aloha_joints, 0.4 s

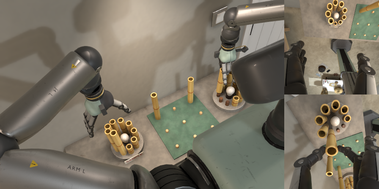R joints 103 47 -122 91 -67 9 -30, 558 -336 1073, 0 1 -100, -96 29 0, 25, tips 0 -22 144, 23 85 142, 0 20 146, -23 83 143. L joints 147 49 -132 123 -75 31 -116, 438 283 1293, 0 0 -100, 0 -100 0, 126, tips 0 76 145, 23 -74 147, 0 -74 147, -23 -74 147. Torso joints 931. Base. Camera -39 272 1953, 60 -17 -78, -44 -89 -15
[2.560, 0.854, -2.311, 2.141, -1.315, 0.539, -2.020, 1.00, 0.000, 0.076, 0.145, 0.023, -0.074, 0.147, 0.000, -0.074, 0.147, -0.023, -0.074, 0.147, 1.802, 0.820, -2.137, 1.588, -1.163, 0.150, -0.516, 0.20, 0.000, -0.022, 0.144, 0.023, 0.085, 0.142, 0.000, 0.020, 0.146, -0.023, 0.083, 0.143, 0.931, 0.000, 0.000, 0.000]

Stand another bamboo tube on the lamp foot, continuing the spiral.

[2.560, 0.854, -2.312, 2.141, -1.315, 0.538, -2.020, 1.00, 0.000, 0.076, 0.145, 0.023, -0.074, 0.147, 0.000, -0.074, 0.147, -0.023, -0.074, 0.147, 1.798, 0.819, -2.137, 1.590, -1.160, 0.147, -0.513, 0.08, 0.000, -0.006, 0.138, 0.023, 0.085, 0.142, 0.000, -0.006, 0.135, -0.023, 0.088, 0.140, 0.931, 0.000, 0.000, 0.000]
